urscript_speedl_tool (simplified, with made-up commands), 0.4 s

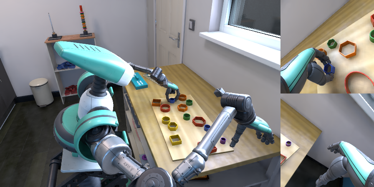R 359 502 505, 0 100 0, 97 0 25, 96, tips 15 -12 123, 21 106 124, 4 106 125, -13 107 122, -28 104 102. L 178 659 1054, 0 100 -1, -96 0 -28, 30, tips 15 -23 124, 24 -67 126, 6 -69 125, -10 -40 64, -22 -39 58. Base. Camera 696, -2 50 87, 100 5 0

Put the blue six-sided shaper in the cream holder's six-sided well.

right: speedl(in_tool([0.000, 0.000, 0.000, 0.00, 0.00, 0.00]), a=5)
right: rq_move(0)
right: set_thumb([0.000, 0.000, 0.000])
right: set_index([0.000, 0.000, 0.000])
right: set_middle([0.000, 0.000, 0.000])
right: set_ring([0.000, 0.000, 0.000])
right: set_little([0.000, 0.000, 0.000])
left: speedl(in_tool([-0.101, -0.019, -0.079, 0.00, -0.01, 0.08]), a=5)
left: rq_move(215)
left: set_thumb([0.000, 0.000, 0.000])
left: set_index([0.000, 0.000, 0.000])
left: set_middle([0.000, 0.000, 0.000])
left: set_ring([0.000, 0.000, 0.000])
left: set_little([0.000, 0.000, 0.000])
set_base([0.000, 0.000, 0.000])
